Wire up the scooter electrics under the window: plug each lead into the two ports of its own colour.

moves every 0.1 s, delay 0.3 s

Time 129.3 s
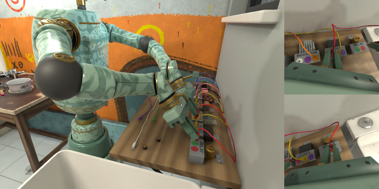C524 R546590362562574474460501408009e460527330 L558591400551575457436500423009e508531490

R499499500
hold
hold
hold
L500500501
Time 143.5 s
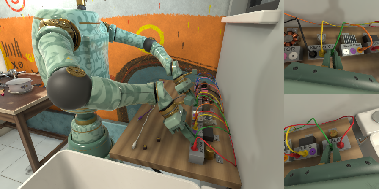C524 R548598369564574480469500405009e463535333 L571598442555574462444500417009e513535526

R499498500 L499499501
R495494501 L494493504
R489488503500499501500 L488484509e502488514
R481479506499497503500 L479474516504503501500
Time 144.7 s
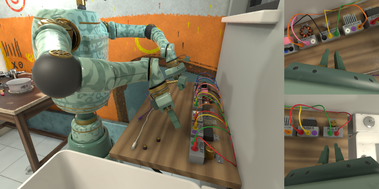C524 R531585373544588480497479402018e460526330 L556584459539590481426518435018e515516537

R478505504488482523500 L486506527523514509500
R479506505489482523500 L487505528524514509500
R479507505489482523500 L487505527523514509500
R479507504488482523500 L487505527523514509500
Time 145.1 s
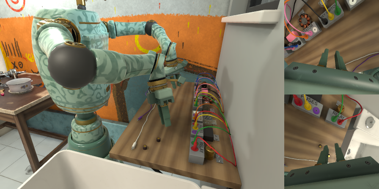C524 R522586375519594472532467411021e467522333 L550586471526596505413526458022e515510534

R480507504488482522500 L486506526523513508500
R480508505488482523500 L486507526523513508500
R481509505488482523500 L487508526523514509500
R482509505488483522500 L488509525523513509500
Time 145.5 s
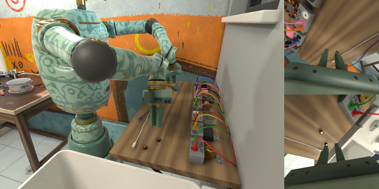C524 R513589376498591458565469430021e476521339 L544589483518593533404523486022e516508529

R481511505488483522500 L487511526523513508500
R479515506490485520500 L485515528520512507500
R478518506492487516500 L483518529516510506500e501521499
R481517505495492510500 L486517525510506504500e500520508
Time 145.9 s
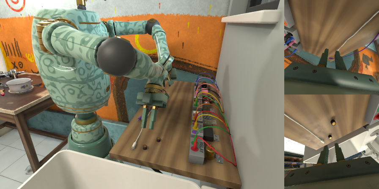C524 R505593378483578440588485455021e486521349 L539593494516579559401511511022e516509521

R487513504498497504500 L490513519505503502500e500513509
R493507502 L494506509
L497502503
hold
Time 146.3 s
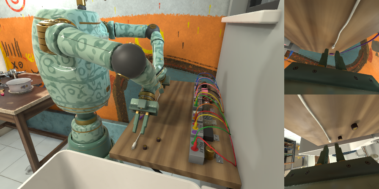C524 R497600380478567429596500471021e493525359 L533600505519567572403500525022e516515520

hold
R498500495 L501501505
R496502490500499500500 L502502510e499507514
R495504485 L503504515e498512522
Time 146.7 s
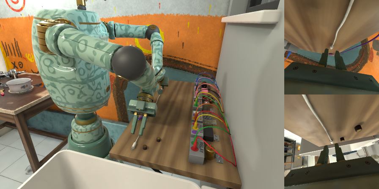C524 R496601381478567429596500471021e493527360 L532601507519567572403500526022e516517521

R495506483 L504507517499501500500
R496509487 L503510513
R498511494 L502511505
R499510498 L500510501
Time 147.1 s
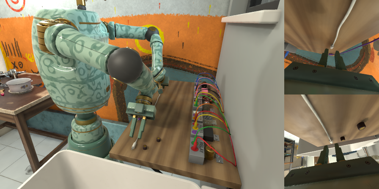C524 R494602376479567429596500472021e490528356 L533602511519567572403500526022e516519526

R500507500 L500507500
R500505501 L500504500
L499503500
R500501500
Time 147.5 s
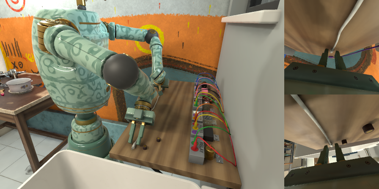C524 R494607373479567429596500472021e488531354 L534607514519567571404500526022e515523530

hold
hold
R500501500500500500479 L499502500500500500478
hold
hold
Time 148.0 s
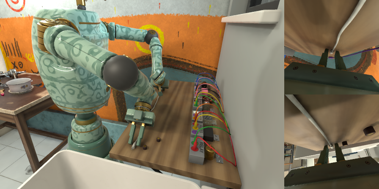C524 R494608373479567429596500472021e488532354 L534607514520567572404500527022e515524529

L501502500
R500495500 L501496500
R500484500 L501486500
R503469501502502497500e498477491 L503470499497497498500
R508456504505506492500 L507456498492494496500
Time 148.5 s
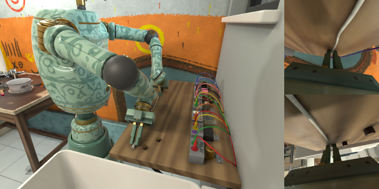C524 R494608373479567428596500472009e488532354 L534607514520567572404500527009e515524529

R517452505509510487500 L515451497486490494500
R526455505512514482500 L524456495480485491500
R533462505513517479500 L531463494477483489500
R538466505514518478500 L536466492476482488500
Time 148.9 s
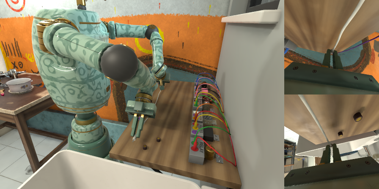C524 R495596374480571432595496468009e487523351 L536596513519570568403504523009e515514533

R542470505514518478500e485495486 L540470491476483488500
R545473505515518477500 L544474491476483488500
R547477505515517477500 L545478491476483489500
R548481506514517477500 L545481491476483488500
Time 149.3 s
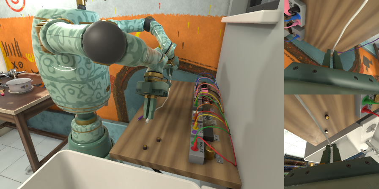C524 R509579376489586451581479445009e480511343 L548579510517587547402521495009e511504546

R548484507514517477500 L546484491476483488500
R547488508514517477500 L545488491476483488500
R546491508514517477500 L543492491476483488500
R544495508515517477500 L541495492476483487500
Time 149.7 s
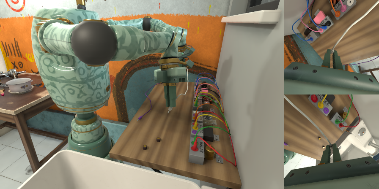C524 R529569379510595471554471421009e477512340 L567569506523595519413529461009e509505551

R540497511515517477500 L536498492476483487500
R536499514514518476500 L531499490476482488500
R533500523513517477500 L523500483476483488500
R532501536513515479500 L514501472478485489500
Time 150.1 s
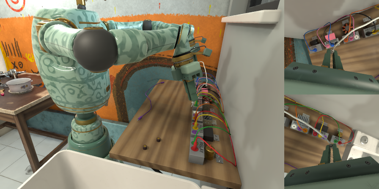C524 R549564382535592486522477405009e477516340 L586564502538592493431523431009e509510552

R530501549510512484500 L503502461483489491500
R525501559505506491500 L492502453491494495500
R520504564502502496500 L486503450
R517508564 L483506448499500500500
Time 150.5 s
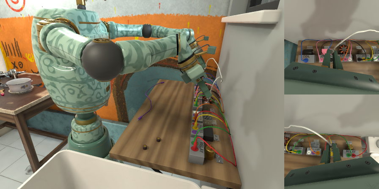C524 R564564392561579491493495400009e481522344 L597564495556579476454505411009e509516553

R507522553e522510543 L480520459e507507479
R493542537e509520526 L477539478
R483554521e499528512 L476550494
R479555512e494529505 L477550502
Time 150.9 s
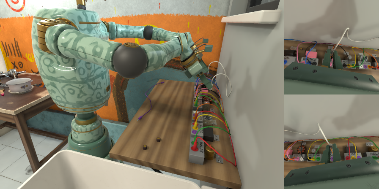C524 R574565417566574491486501401009e495526363 L592565474561574472459500409009e512518545

R482546506 L482542504
R489533503 L490531503
R496519502 L496518501
R499508500
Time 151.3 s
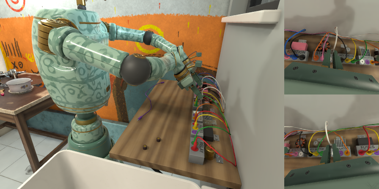C524 R569585428567574491486501401009e496536371 L583584469561574472459499409009e511527544

hold
R499499500 L499499500
hold
hold
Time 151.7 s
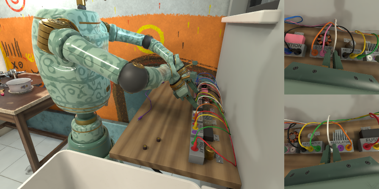C524 R567595429566574492487501401009e495541371 L581593470561574472459499409009e510533545

R500501501499500500500 L500502500
R500503501 L499505500
R500504501 L499506500
R500504500 L500504500501500500500
R499504500 L500503500
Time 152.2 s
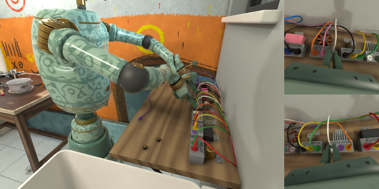C524 R567595429566574491487500401009e495541372 L581594470561574472459499409009e510533544

R499505499 L499504500
R499504500500500501500 L499504500
R500503500 L500503501
L500503501500500501500
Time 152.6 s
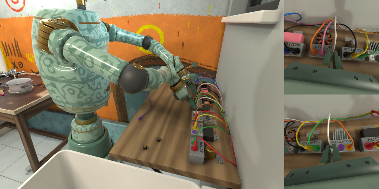C524 R567597429566574491487500401009e495542372 L580596470561575473459500409009e510534544

R499502500
hold
hold
R500505500 L499504500
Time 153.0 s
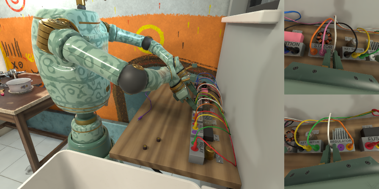C524 R567598429566575491487500401009e494542373 L580597470561575472459500409009e510535543

R500509500500500502500 L499508500501500501500
R499511500501500502500 L499512500501500502500
R499515500501500503500 L499515501501500503500
R499517500 L499516501501500504500
R499515500500500504500 L499517501502500504500
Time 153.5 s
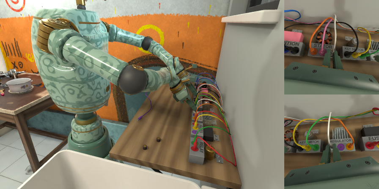C524 R567599429566575491487500401009e494543373 L580598470561575473459500409009e510535543

R499516500
hold
hold
R500510500501500503500 L500511500501500503500
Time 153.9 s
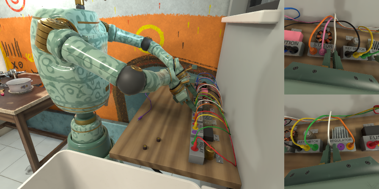C524 R567600429566574491487500401009e494544374 L580599470561575473459500409009e510536542

R500504500501500502500e501497498 L500505500500500501500
R500501500500500501500 L500502500
R500499500500500500510 L500500500500500501510
R500499500500500500509 L500500500500500500509
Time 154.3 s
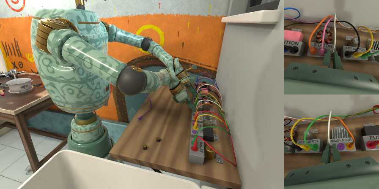C524 R567600429567574491486500401009e494544373 L580599470561574473460500409009e510536542

hold
R500499500
R499498500 L498498500
R494493501 L493491503e500492507
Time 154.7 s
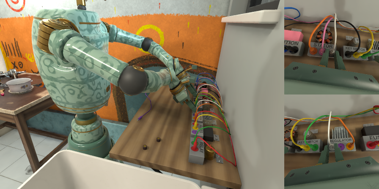C524 R567600429566574491486500401018e494543373 L581599470561574473459500409018e509537543

R488487501 L486483507501501500500
R480479503499498503500 L476473513505505500500
R474473504497496506500 L469466519510509501500
R473473503494493511500 L469472526517515501500
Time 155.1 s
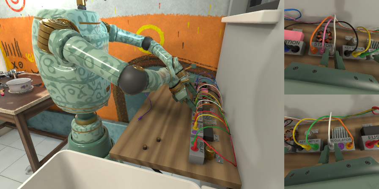C524 R565598429566574491487500401018e494543372 L579597471561574473459500409018e509535544

R473479502492490516500e507476497 L473484530522519502500
R475486501491488519500 L479495531524521502500
R475491500490488520504 L482500531525522502504
R474495500490488521500 L484503531525522502500
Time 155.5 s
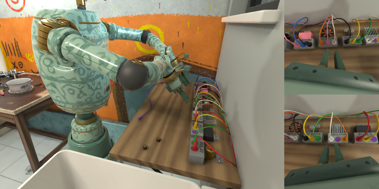C524 R555588430558581491495493400018e495538369 L566585480557579477445516418018e507525555

R474498500490488521500 L485504532525522502500e495485509
R474501500490487521500 L485505532525522502500e495486508
R474503499490487521500 L486505531525521502500
R475504499490488520500 L486505530525521501500
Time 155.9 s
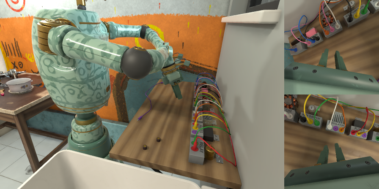C524 R544584430535593487516480403022e497529370 L559585493549586490423539450022e504517562

R476505499490488520500 L486505530525522501500
R476506499490488521500 L486505530525522502500
R476506499490488520500 L486505530524521502500
R476506500490488520500 L486505529524521501500
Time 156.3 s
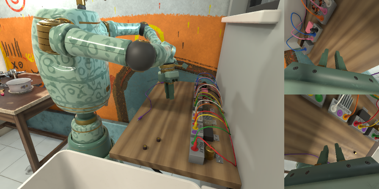C524 R533586429510597477541475412022e500525375 L553587506548588507413548493022e502513565

R476507500490487520500 L485505528525521501500
R477507499490487520500 L486506528524521501500
R478508499490488520500 L486507527524521501500e490512512
R478509500490488520500 L486509528524521501500e486520516
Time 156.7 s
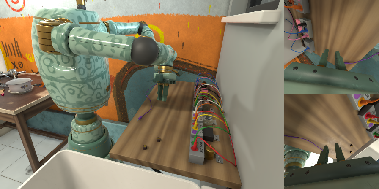C524 R523589429487591462563478426022e503523383 L547590519551583522417540538022e500512569

R477511500491488519500 L485511529524521501500e482523518
R474516500491489517500 L482515533522519501500e476522521
R473519500492491514500e498510524 L480518535518516501500e469520524
R477517500496494509500 L483517530511510500500e471517521
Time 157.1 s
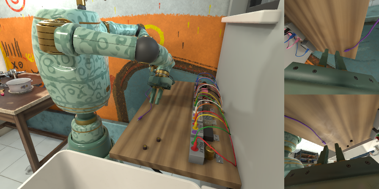C524 R514593428470578445581490442022e504524395 L541593531558575533434519573022e495516574

R484512500499498504500 L488512522505504500500e477512515
R492506499 L494505511e487505508
R497502499 L498501503e495503502
Le500500500
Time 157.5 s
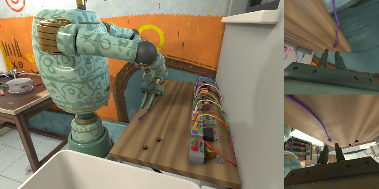C524 R503600429464567435588500452022e504528404 L534600545564567536451500587022e484525583

hold
hold
hold
hold
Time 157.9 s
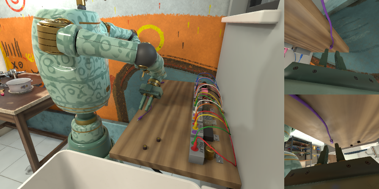C524 R502601428464567435587500452022e503530403 L533601546564567537451500587022e480526585

hold
L500500499
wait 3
R497501495 L503501503500499500500
R494502490 L508502506
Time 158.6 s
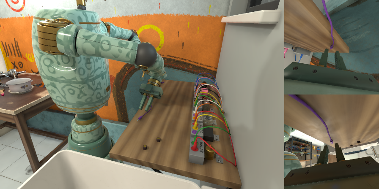C524 R502601428464567435587500451022e503530403 L533601546564567537450500587022e481526585

R492504485500501500500 L513503507500498500500
R491506484500502500500 L515505509500497500500
R494510488 L512508507
R497512494 L505511503500499500500
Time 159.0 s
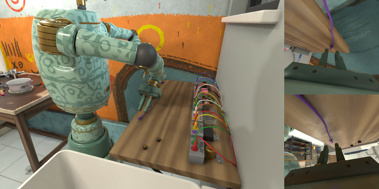C524 R501602426464567435587500452022e503530401 L536602548564567538449500586022e481526585

R498510498 L501510501
R499507500 L500507500
R500504500 L499504500
R500503500 L499503500
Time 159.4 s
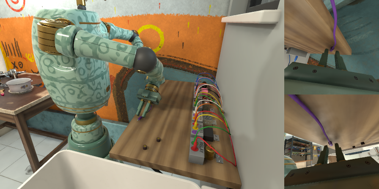C524 R499606421463567436587500450022e503533396 L540606550562567540447500585022e483527583

hold
L499501500500500500500
R500501500500500500500
hold
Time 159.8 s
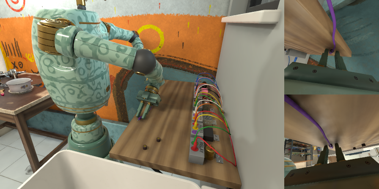C524 R499608421463567436587500450022e502534397 L540608550563567540447500585022e483528582

R500501500500500500478 L500501500500500500478
hold
L500501500
hold
R500499500 L500499500
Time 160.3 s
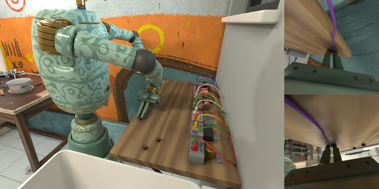C524 R499608421463566435587500450010e502534397 L540608550563567540447500585010e483528582

R500489500 L500490499
R500476499501501498500 L500476498498499500500
R504461495503505493500e505467480 L503461491493494500500
R510452490504509488500e502459469 L508453484486488501500
R518453485506512484500 L516454477480483501500
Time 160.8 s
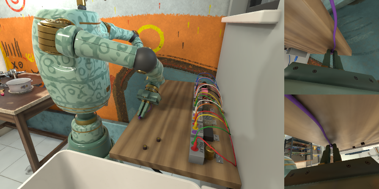C524 R499605421463567435587500450009e503533397 L540605550563567539447500585009e483528583

R524461481507514480500 L521462473477480501500
R529468479508515479500 L525469470475479501500
R532471478508515478500 L528471467474479500500
R534475477508515478500 L530475465475479500500e523486480
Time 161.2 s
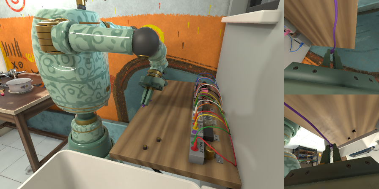C524 R504586416470578446577487438009e504516384 L545586542555576534432518571009e482520584

R537477476508515478500e481494462 L532477463475479500500
R539480474508514478500e480500464 L533479462475479500500
R540482474508515477500e481502469 L534481460474479500500
R540484475508515477500e482506473 L534484460474479500500
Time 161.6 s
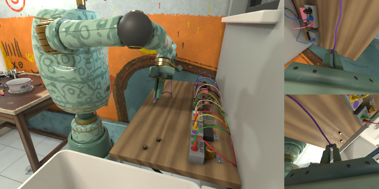C524 R519574407487592462555475420009e497507366 L557575528546587520414537535009e491514578

R539487476508514477500 L534488461474479500500
R539491477508514477500 L533491461474479500500
R538493479508515477500 L531493461474479500500
R534496482508515478500 L528496463475479499500
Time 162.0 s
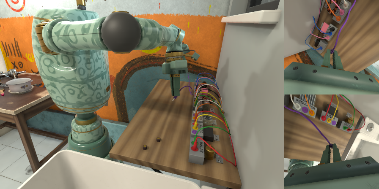C524 R536567396511596474526472408009e489507353 L572567511542591499409541491009e501512567

R532498485508515477500 L525498463475479499500
R528499488508514477500 L519499460475479500500
R524500490508514478500 L513500454475480500500
R518501492507513480500 L504500444478482499500e509508476
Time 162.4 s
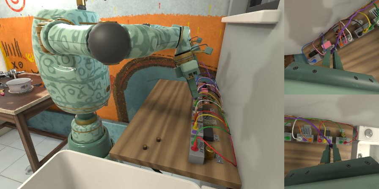C524 R552564388537591480496480402009e483512346 L585564494544587479419529449009e507515557

R513501495506510484500 L495501435482485499500e510505470
R507501498504506490500 L486501431489491499500
R502501500502503495500 L481501433495496499500
L479500433
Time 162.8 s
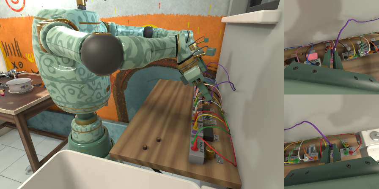C524 R562564383559578480473495404009e480518342 L590564472552577464438506422009e511519547

L479500435
R499503501 L479503436e502499448
R498509502 L478509439e498501449
R492527504 L476526456
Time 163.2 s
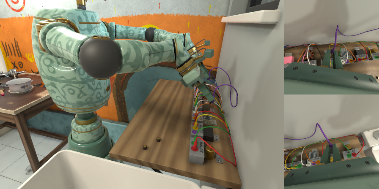C524 R563564383564574479469500405009e479519342 L582564443555574462443500418009e516520529

R484544506 L474545476
R479552507 L475555493
R479550507 L477552503
R485540504 L484541505
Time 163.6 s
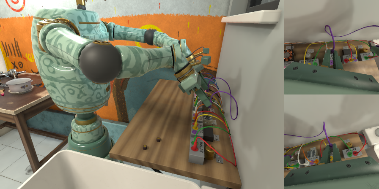C524 R561572384563575479469500405009e479522342 L572572421555575462443500418009e515522509

R493527502e499510502 L492528503e497513500
R498512501 L498514501
R499504501
hold
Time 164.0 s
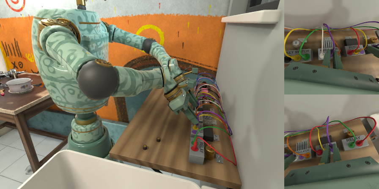C524 R554591386564574479469500405009e476532342 L565592421555574462443500418009e513535509

R499499500
hold
hold
L500499501
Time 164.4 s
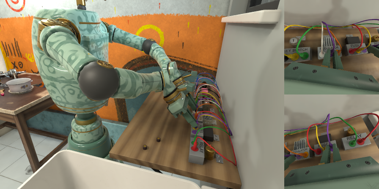C524 R553594387564575480469500405009e476533342 L564594421555574462443500418009e512536509

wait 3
R499502500 L499501500
R499504500 L499503500
R499504500 L499504500499500501500
R499504500 L500504501
